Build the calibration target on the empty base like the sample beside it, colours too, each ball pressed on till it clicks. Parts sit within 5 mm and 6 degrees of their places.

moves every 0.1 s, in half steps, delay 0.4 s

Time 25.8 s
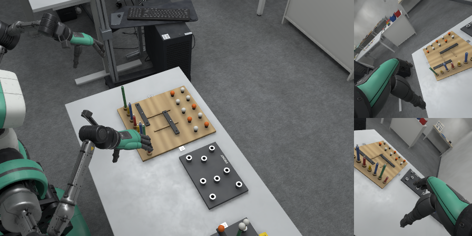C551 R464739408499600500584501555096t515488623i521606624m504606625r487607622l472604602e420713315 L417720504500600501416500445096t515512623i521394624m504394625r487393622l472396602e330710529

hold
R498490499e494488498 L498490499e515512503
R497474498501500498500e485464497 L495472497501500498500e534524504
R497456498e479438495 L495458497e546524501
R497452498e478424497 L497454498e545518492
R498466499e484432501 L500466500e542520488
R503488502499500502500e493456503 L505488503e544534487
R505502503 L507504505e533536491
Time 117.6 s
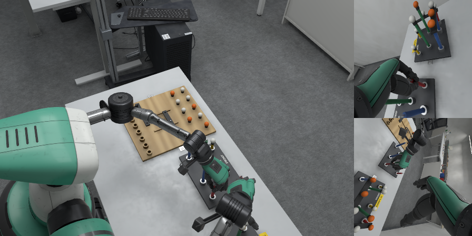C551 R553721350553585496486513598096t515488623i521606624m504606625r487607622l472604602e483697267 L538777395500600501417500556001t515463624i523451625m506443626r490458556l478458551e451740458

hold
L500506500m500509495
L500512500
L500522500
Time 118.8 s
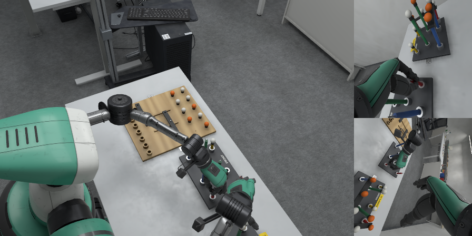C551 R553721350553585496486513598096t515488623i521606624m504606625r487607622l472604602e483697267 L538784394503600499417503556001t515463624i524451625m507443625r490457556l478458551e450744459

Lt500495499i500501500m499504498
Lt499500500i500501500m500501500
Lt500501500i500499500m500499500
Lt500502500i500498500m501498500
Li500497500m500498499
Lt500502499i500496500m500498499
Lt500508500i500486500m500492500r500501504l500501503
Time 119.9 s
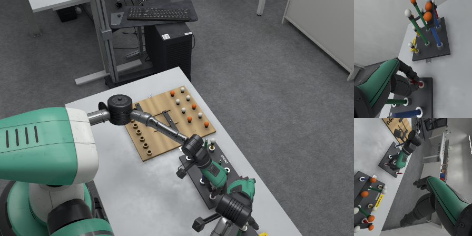C551 R553721350553585496486513598096t515488623i521606624m504606625r487607622l472604602e483697267 L538784394503600499417503556007t515466624i524448625m507440625r490457556l478458551e450744459

Lr500500502l500500502
hold
hold
L499488502r500501501l501500501
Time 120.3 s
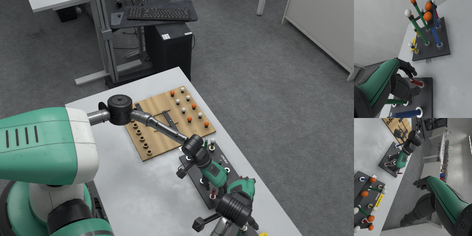C551 R553721350553585496486513598096t515488623i521606624m504606625r487607622l472604602e483697267 L538784394503600499417503556032t515477624i524430625m507430625r490459562l478460556e450744459

L499466502r500501501
L500442500r500501501e506468502
L500426500r500500501l500501501e509460501
L499412502e509456501
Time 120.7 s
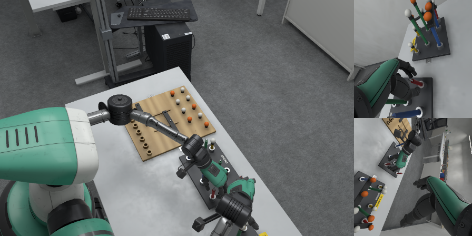C551 R553721350553585496486513598096t515488623i521606624m504606625r487607622l472604602e483697267 L538784394503600499417503556033t515477624i523430625m507429625r490459564l478460558e450744459

L493402507e505456503
L477412526
L454444555
L436482580
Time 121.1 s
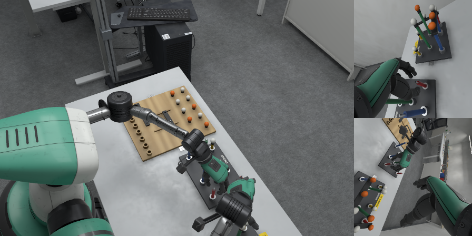C551 R553721350553585496486513598096t515488623i521606624m504606625r487607622l472604602e483697267 L538774395503600499417503556033t515477624i523430625m507429625r490460565l479460559e450739460

L429504587500500503500
L426514588e420512569
L427518586e414510564
L426516588
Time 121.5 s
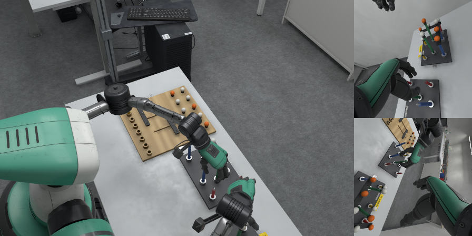C551 R554721349553585496486513598096t515488623i521606624m504606625r487607622l472604602e483698267 L535759398503600499417503556033t515477624i523430625m507429625r490460566l478461559e448733464

L426518588
L426518588
L426518588
L426518588500500503500
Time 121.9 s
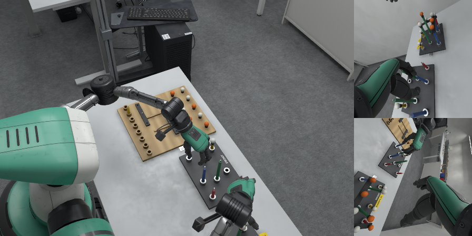C551 R554721350553585496486513598096t515488623i521606624m504606625r487607622l472604602e483698267 L521759415503600499417503556033t515477624i523430625m507429625r490460566l478461559e432735478

L428518589
L428516589e399486515
L428516589e399480508
L426516588500500503500
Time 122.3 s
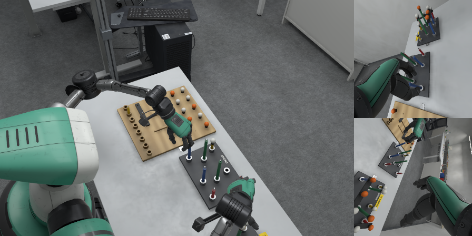C551 R553721350553585496486513598096t515488623i521606624m504606625r487607622l472604602e483698267 L506762432503600499417503556033t515477624i523430625m507429625r490460566l478461559e412738487

L426518588
L426518588
L428516589
L428514589502500501500
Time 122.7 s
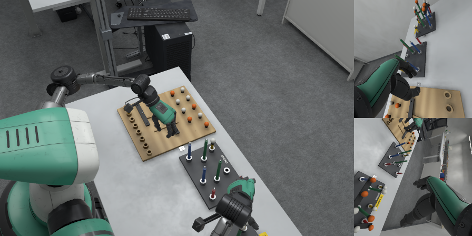C551 R553721350553585496486513598096t515488623i521606624m504606625r487607622l472604602e483698267 L489766452502600499417502556033t515477624i523430625m507429625r490460566l478461559e391736490

L429514587
L427516586
L426516588500500503500
L427516586
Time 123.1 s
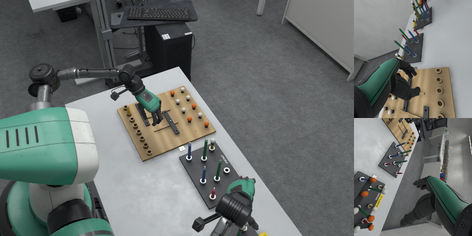C551 R553721350553585496486513598096t515488623i521606624m504606625r487607622l472604602e483698267 L476769468501600499417502556033t515477624i523430625m507429625r490460566l478461559e373731488

L429518584
L443526567
L468536539502500501500
L489534512
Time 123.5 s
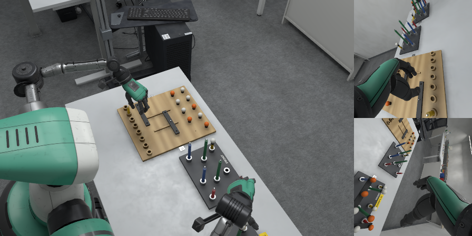C551 R553721350553585496486513598096t515488623i521606624m504606625r487607622l472604602e483698267 L460773487501600500417501556033t515477624i523430625m507429625r490460566l478461559e360725484

L499518502
hold
hold
hold
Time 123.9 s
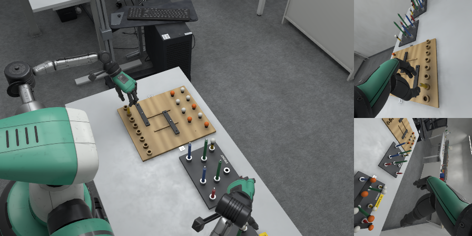C551 R553721350553585496486513598096t515488623i521606624m504606625r487607622l472604602e483698267 L449778501501600500417501556033t515477624i523430625m507429625r490460566l478461559e356723481

hold
L501520498t500495500i500505500m500505500
L500538497
L498548499i500505500
L500540500502500501500t500496500i500505500m500505500
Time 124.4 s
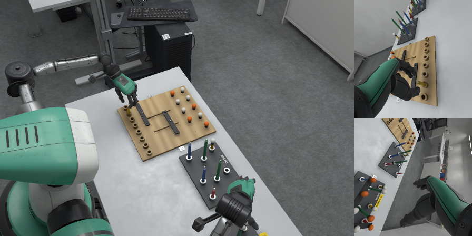C551 R553721350553585496486513598096t515488623i521606624m504606625r487607622l472604602e483698267 L448780501500600500417500556033t515477624i523430625m507429625r490460566l478461559e356723481

L500526500i500505500m500505500
Lt500496500i500505500m500505500
Lt500496500i500505500m500505500
Lt500496500i500505500m500505500
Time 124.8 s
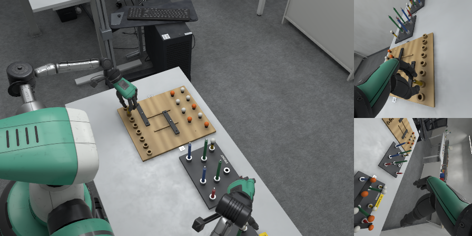C551 R553721350553585496486513598096t515488623i521606624m504606625r487607622l472604602e483698267 L448786501500600500417500556023t515472624i523434625m507434625r490460566l478461559e357723482

Lt500496500i500505500m500505500
Lt500496500i500506500m500505500
Lt500496500i500506500m500505500
Lt500498499i500501499m499501499
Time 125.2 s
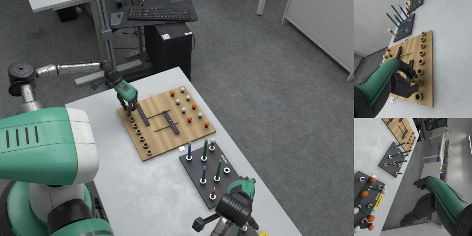C551 R553721350553585496486513598096t515488623i521606624m504606625r487607622l472604602e483698267 L448790501500600501417499556013t515468624i523440626m507440625r490460566l478461559e357724482

Lt500493498i499502498m499502498r500500499l500500499
Lt501489496i499503497m499504497r500500497l501500497
Lt501488496i499505498
Lm500505498r500500497l501499497
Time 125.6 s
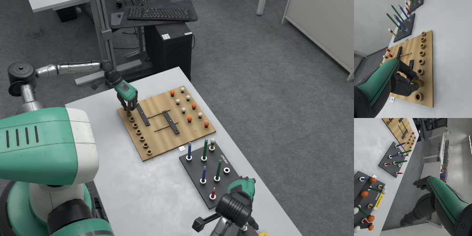C551 R553721350553585496486513598096t515488623i521606624m504606625r487607622l472604602e483698267 L448790501500600501417499556005t515466625i524446626m507445626r490460566l478461559e357724482

L500494500t501491497r500500497l501499497
L500486500i498505498
L500468500m500506497r500500497l500500498
L501448498
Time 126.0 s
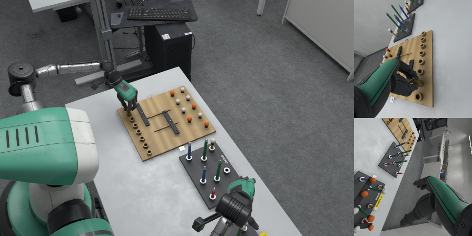C551 R553721350553585496486513598096t515488623i521606624m504606625r487607622l472604602e483698267 L448790501500600501417499556003t515463624i524446625m506445625r490460563l479461557e357724482

L501422498r500499497l500500498e491502496
L504402498
L513392492
L525398481r499499498l500499499
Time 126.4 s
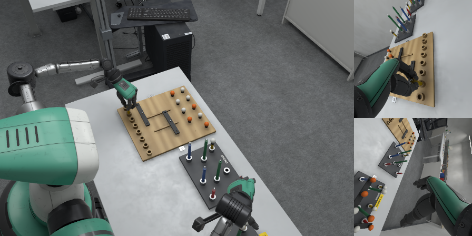C551 R553721350553585496486513598096t515488623i521606624m504606625r487607622l472604602e483698267 L448786501500600501417499556003t515463624i523446625m506445625r490460560l479460554e357723482

L554420462497502500500
L575446445
L590470434
L594480429t500491497r500499499l500499499
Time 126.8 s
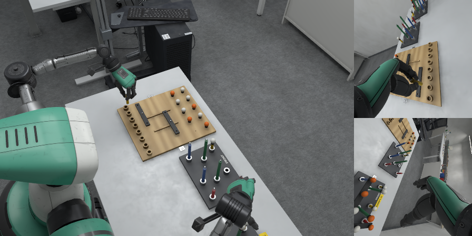C551 R553721350553585496486513598096t515488623i521606624m504606625r487607622l472604602e483697267 L449769500500600501417499556003t515463624i523446625m506445625r491459558l479460552e356724481

L595484427
L594484429
L595484430
L595486430
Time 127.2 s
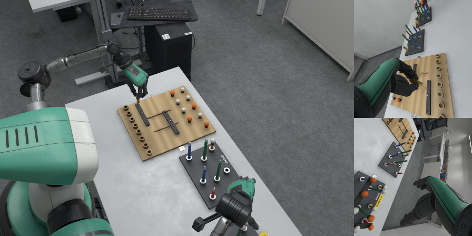C551 R553721350553585496486513598096t515488623i521606624m504606625r487607622l472604602e483697267 L463757490499600500418499557003t515463624i523446625m506445625r490458556l478459552e367727486

L594486429
L593486431e596502492
L593484431e598494486
L593484431
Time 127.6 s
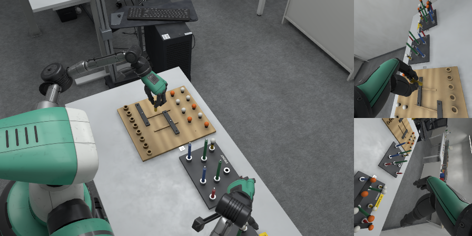C551 R553721350553585496486513598096t515488623i521606624m504606625r487607622l472604602e483697267 L482753476499600500418499557003t515464624i523446625m506445625r490457556l478458551e386732490

L594486429
L594486429
L593486431
L593486431
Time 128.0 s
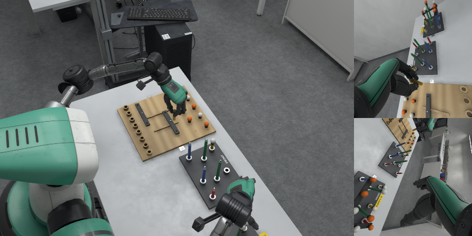C551 R553721350553585496486513598096t515488623i521606624m504606625r487607622l472604602e483697267 L504750460499600500418499557003t515464624i523446625m506445625r490457556l478458551e407733489

L594486432e587474439
L594486432e583470431
L593492433e578472423
L592506435
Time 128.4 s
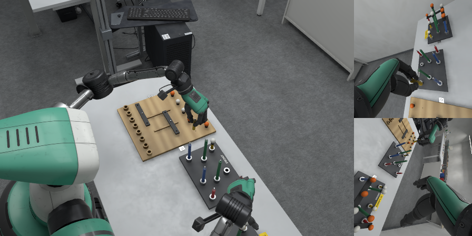C551 R553721350553585496486513598096t515488623i521606624m504606625r487607622l472604602e483698267 L520747448499600500418499557003t515464624i523446625m506445625r490457556l478458551e428732481

L585534442
L569564451
L542594471
L521610488
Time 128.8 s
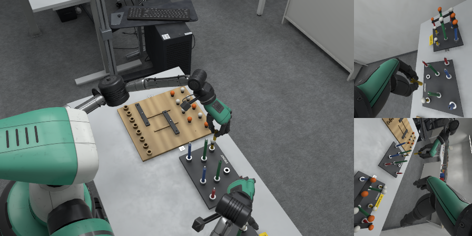C551 R553721350553585496486513598096t515488623i521606624m504606625r487607622l472604602e483697267 L539745434499600500418499557003t515464624i523446625m506445625r490457556l478458551e445726467

L507618500
L502614501e489552509
L499592502501500498500
L499564502
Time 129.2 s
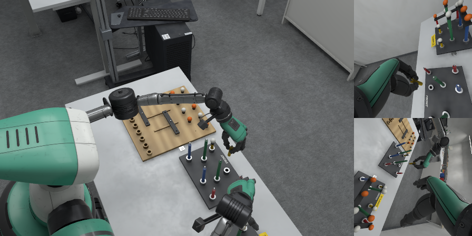C551 R554721349553585496486513598096t515488623i521606624m504606625r487607622l472604602e483698267 L553756423499600500418499557003t515464624i523446625m506445625r490457556l478458551e456728453

L499532502
L497512500
hold
hold
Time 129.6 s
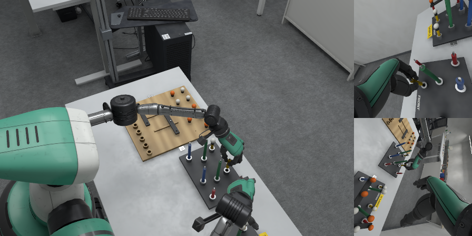C551 R553721350553585496486513598096t515488623i521606624m504606625r487607622l472604602e483698267 L555778423499600500418499557003t515464624i523446625m506445625r490457556l478458551e455738454

L500498500
L502500501498500499500
L500500503497498498500
L500506503494498498500
L499510502
L500518500
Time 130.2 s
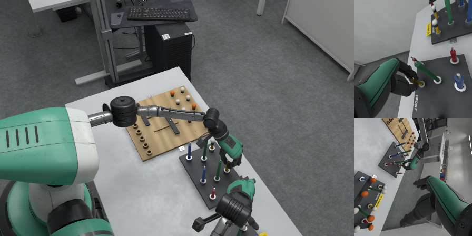C551 R553721350553585496486513598096t515488623i521606624m504606625r487607622l472604602e483698267 L554782423500600500418499557003t515464624i523446625m506445625r490457556l478458551e454741454

L498522499
L498524499
L500520500
L500514500
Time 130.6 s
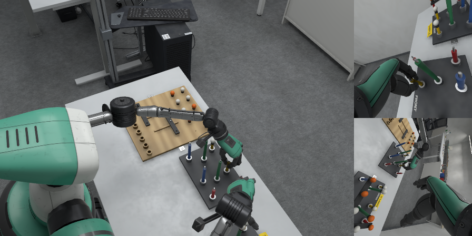C551 R553721350553585496486513598096t515488623i521606624m504606625r487607622l472604602e483698267 L555784424501600497417502556003t515464624i523446625m506445625r490457556l478458551e453742454

hold
hold
Li500504499
hold
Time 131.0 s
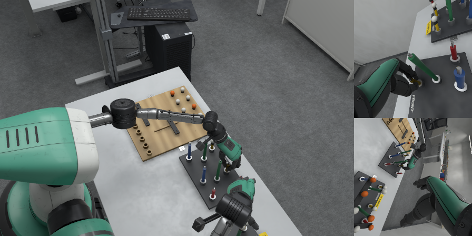C551 R553721350553585496486513598096t515488623i521606624m504606625r487607622l472604602e483698267 L555788424501600498417502556003t515464624i523446625m506445625r490457556l478458551e453744454

Lt500493498i499503499m500505498
Lt500498499i499501499m500502499
Lt500501500i499499500m500499500
Lt500501500i500499500
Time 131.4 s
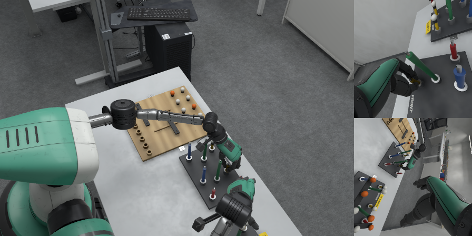C551 R553721350553585496486513598096t515488623i521606624m504606625r487607622l472604602e483698267 L555789423501600498417502556003t515464624i523446625m506445625r490457556l478458551e453745454

Lt500502500i500498500m500498500
Lt500502500i500498500m500497500
Lt500506500i500492500m500492500r500501502l500501501
Lt500511500i500487500m500487500r500503503
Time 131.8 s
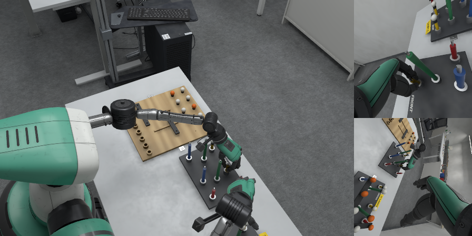C551 R553721350553585496486513598096t515488623i521606624m504606625r487607622l472604602e483698267 L555789423501600498417502556004t515464624i524446625m507445625r490457556l478458551e453745454

Lt500512500i500485500m500486500r500502506l501502505
Lr500501504l501501504
Lr500500503l501501506
Lr500499504
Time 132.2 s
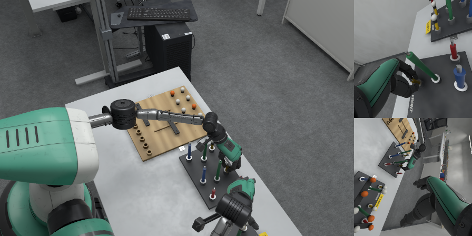C551 R553721350553585496486513598096t515488623i521606624m504606625r487607622l472604602e483698267 L555789423501600498417502556010t515467624i524443625m507442625r490457556l478458551e453745454

Lr500500504l500501504
Ll500500502
L500496500r500500502
L500478500
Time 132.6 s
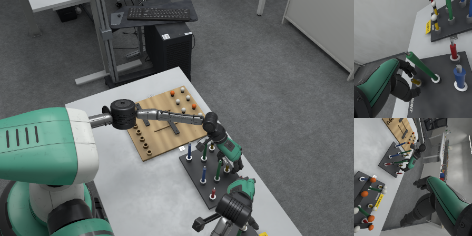C551 R553721350553585496486513598096t515488623i521606624m504606625r487607622l472604602e483698267 L555789423501600498417502556037t515479624i524427625m507427625r490460561l479460556e453745454

L500456500
L500434500
L498424503
L492422521500498500500
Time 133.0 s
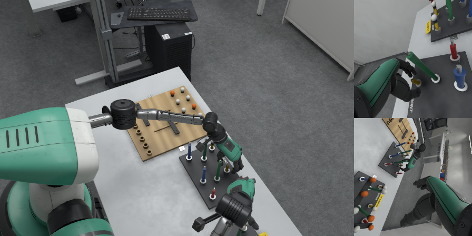C551 R553721350553585496486513598096t515488623i521606624m504606625r487607622l472604602e483698267 L555789423501600498417502556038t515480624i524427625m507426625r490460565l478461559e453744454

L485432546500494500500e487466530
L477464574502490501500e473480545
L472494593502488501500e464498551
L468516602500486503500e457512551
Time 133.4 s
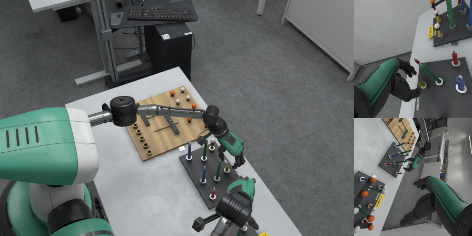C551 R553721350553585496486513598096t515488623i521606624m504606625r487607622l472604602e483698267 L555778424501600498417502556038t515480624i524427625m507426625r490460566l479461560e454740455

L466514604500486500500e457510548
L466516601500486500500e457508543
L466516601502486501500
L468516602502486501500
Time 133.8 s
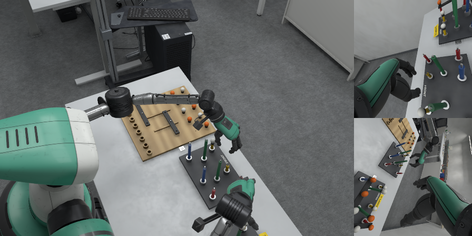C551 R553721350553585496486513598096t515488623i521606624m504606625r487607622l472604602e483698267 L551769434501600499415501552038t515480624i524427625m507426625r490460566l479461560e449736463

L468514605502486501500
L468514605502486501500
L466514604502486501500
L466514601502486501500
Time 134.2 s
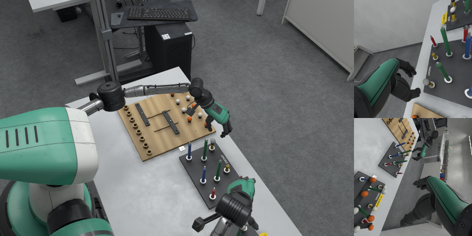C551 R553721350553585496486513598096t515488623i521606624m504606625r487607622l472604602e483698267 L545772455501600498410501543038t515480624i524427625m507426625r490460566l479461560e440738471

L468518597502486501500e477498516
L474532582502488501500e483502510
L481546562502492501500
L490554532
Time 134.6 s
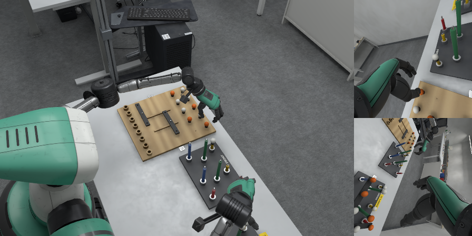C551 R553721350553585496486513598096t515488623i521606624m504606625r487607622l472604602e483698267 L537775478500600499406500533038t515480624i524427625m507426625r490460566l479461560e433739477

L496546512
L498528499501500498500
hold
L498500499
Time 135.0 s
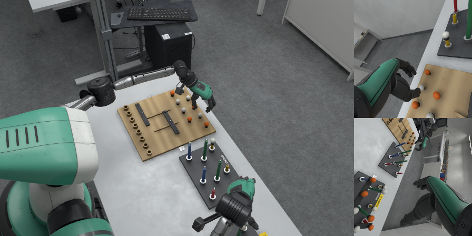C551 R553721350553585496486513598096t515488623i521606624m504606625r487607622l472604602e483698267 L532782495499600500403499525038t515480624i524427625m507426625r490460566l479461560e430740479

hold
hold
L502512501t500496500i500504500m500505500
L502524501
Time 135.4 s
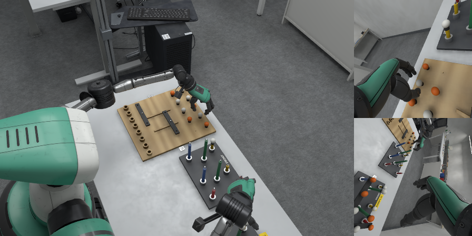C551 R554721350553585496486513598096t515488623i521606624m504606625r487607622l472604602e483698267 L531788497500600500403500525038t515480624i524427625m507426625r490460566l479461560e429743479

L500530500i500504500m500505500
L501524498t500497500i500504500m500505500
L498516499t500497500i500504500m500505500
Li500504500m500505500
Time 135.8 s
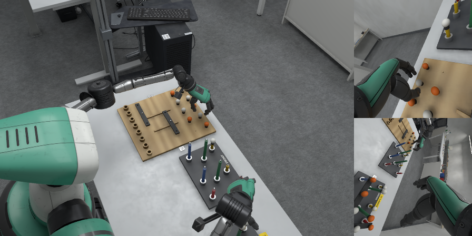C551 R553721350553585496486513598096t515488623i521606624m504606625r487607622l472604602e483698267 L531789497500600500403500525037t515479624i524428625m507427625r490460566l479461560e429743478

Lt500497500i500504500m500505500
Lt500497500i500504500m500505500
Lt500497500i500504500m500505500
Lt500497500i500505500m500505500
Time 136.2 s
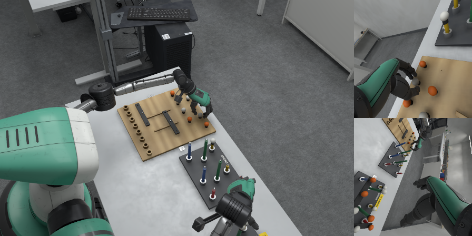C551 R553721350553585496486513598096t515488623i521606624m504606625r487607622l472604602e483698267 L531794497500600500403500525025t515474624i524434625m507435625r490460566l479461560e430746477

Lt500499500i500505500m500501500
Lt500501500i500505500
Lt500498500i500501500m500502499
L500498500t501493499i499501499m499504499r500500499l500500499
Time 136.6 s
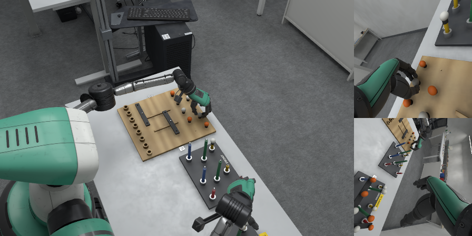C551 R553721350553585496486513598096t515488623i521606624m504606625r487607622l472604602e483698267 L531794497500600500403500525017t515472624i524439625m507440626r490460566l479461560e430746478

L500494500t501491498r500500497l501500497
L500486500i499502499m500504499
L500468500t500492498i500504499m500504498r500500497
L501448498i500505499m500505498r500500497l500500498
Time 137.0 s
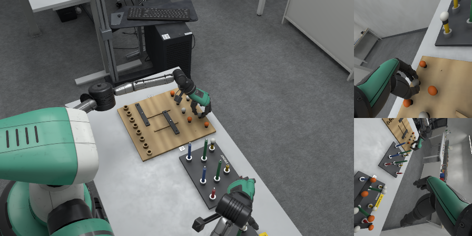C551 R553721350553585496486513598096t515488623i521606624m504606625r487607622l472604602e483698267 L531794497500600500403500525016t515472624i524442626m507442625r490460566l479461560e430746478

L502424490l500500498
L508412474t500492498r500500497l500500498e504462505
L517428444499504502500r500500497l501499498e510466500
L526456414499506502500
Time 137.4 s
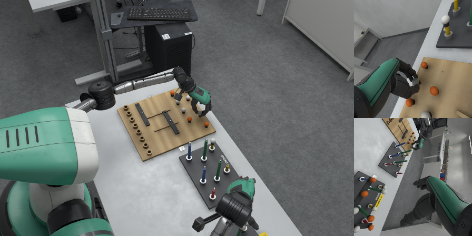C551 R553721350553585496486513598096t515488623i521606624m504606625r487607622l472604602e483698267 L531790497500600500403500525014t515470624i524441625m506442626r490460563l479461557e430745478

L532480395499508502500r500499498l500499498
L533482394500508500500
L532484395498508499500
L530484394498508499500r499499499l500499499
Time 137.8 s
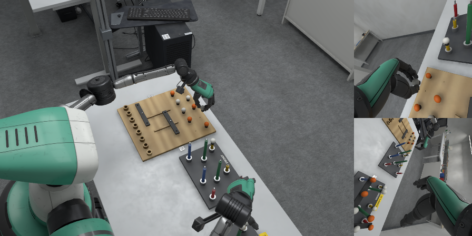C551 R553721350553585496486513598096t515488623i521606624m504606625r487607622l472604602e483697267 L534775489500600500404500526014t515471624i524442625m506442625r490460559l479460554e430738479

L533484394500508500500e534490473
L533484394500506500500
L533482394500506500500r500499499
L532482395498506499500
